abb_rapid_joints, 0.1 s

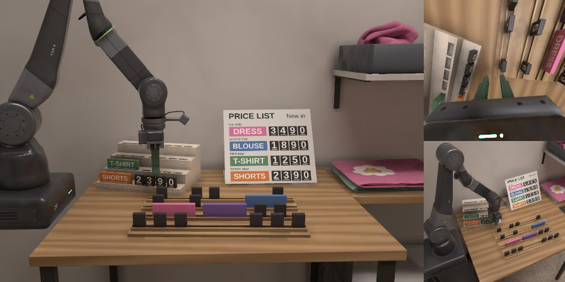R joints -12 32 109 1 38 4, 437 15 898, 0 1 -100, 14 -99 -1, 24. Torso joints 465. Base. Camera 572 -1167 1225, 2 98 -20, 100 -3 -1
MoveAbsJ [-12.0,32.2,109.5,0.6,38.2,3.5], vmax, fine, tool0;
g_MoveTo 23.9;
Set_torso [464.9];
Set_base [0.0,0.0,0.0];

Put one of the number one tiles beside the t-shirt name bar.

MoveAbsJ [-9.6,34.5,108.0,0.1,37.5,10.6], vmax, fine, tool0;
Set_base [-0.1,0.1,0.0];
